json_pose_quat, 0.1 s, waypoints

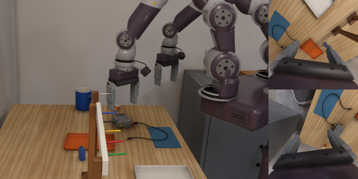R 410 59 202, 0 0 -100, 0 100 0, 94. L 281 427 216, 0 0 -100, 0 100 0, 94. Camera -565 1201 652, 68 -66 -32, -68 -73 6
{"right": {"position": [0.410, 0.059, 0.202], "rotation": [0.001, 0.000, -1.000, 0.001], "gripper": 0.094}, "left": {"position": [0.281, 0.427, 0.216], "rotation": [0.001, 0.000, -1.000, 0.001], "gripper": 0.094}}

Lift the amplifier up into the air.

{"right": {"position": [0.417, 0.071, 0.193], "rotation": [-0.014, 0.103, -0.994, 0.026]}, "left": {"position": [0.281, 0.427, 0.217], "rotation": [0.001, 0.000, -1.000, 0.000]}}
